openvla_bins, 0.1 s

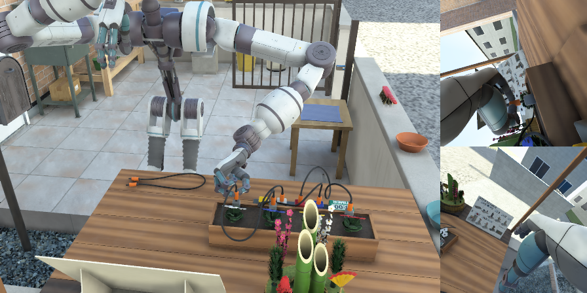R -304 -275 1216, 1 87 49, -19 48 -85, 119, tips 21 -14 152, 30 130 154, 6 130 155. L 53 155 1306, 30 71 -64, 93 -8 35, 1, tips 24 -42 132, 28 -69 135, 9 -56 79. Camera 926, -2 -87 -50

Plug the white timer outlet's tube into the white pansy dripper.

128 128 128 128 128 128 255 128 128 128 128 128 128 128 128 128 128 130 129 126 127 129 1 128 125 127 128 130 127 128 128 128
